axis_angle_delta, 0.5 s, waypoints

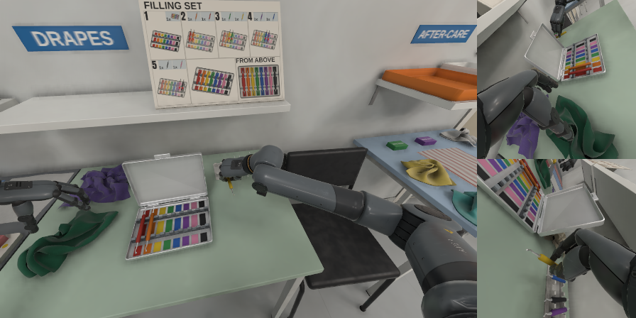R 620 -43 849, 49 5 -87, 22 96 17, 0, tips 16 36 123, 24 57 125, 6 45 64, -13 42 57. L 478 428 911, -1 -1 -100, -58 82 0, 94, tips 17 9 123, 29 -102 125, 6 -102 125, -18 -102 121. Base. Head -8 38. Camera 136 -12 1323, 78 -11 -62, -14 -99 0

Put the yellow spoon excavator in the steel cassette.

right position: -9.9 2.3 0.3; rotation: -0.49 0.87 0.04 0.2; thumb: 0.2 1.0 -0.3; index: -0.1 -1.1 -0.4; middle: 0.0 0.0 0.0; ring: 0.0 -0.1 0.1
left position: 0.0 0.0 0.0; rotation: 0.83 -0.53 0.14 0.1; gripper: 9.4; thumb: 0.0 0.0 0.0; index: 0.0 0.0 0.0; middle: 0.0 0.0 0.0; ring: 0.0 0.0 0.0
base: 0.0 0.0 0.0
head: 0.0 -0.1
